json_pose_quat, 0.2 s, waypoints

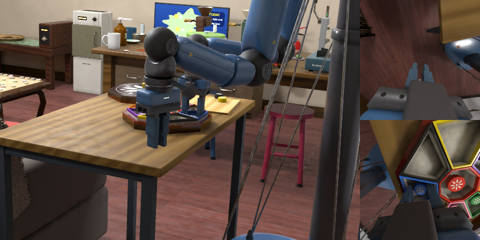R 342 30 35, 0 0 -100, 100 -4 0, 39. L 280 540 100, 0 0 -100, -47 -88 0, 16. Base. Camera -121 1678 480, 28 -92 -26, -95 -30 5
{"right": {"position": [0.342, 0.030, 0.035], "rotation": [0.000, -0.722, -0.691, -0.001], "gripper": 0.039}, "left": {"position": [0.280, 0.540, 0.100], "rotation": [0.001, 0.970, -0.243, 0.001], "gripper": 0.016}, "base": [0.000, 0.000, 0.000]}

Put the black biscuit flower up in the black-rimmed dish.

{"right": {"position": [0.342, 0.030, 0.050]}}
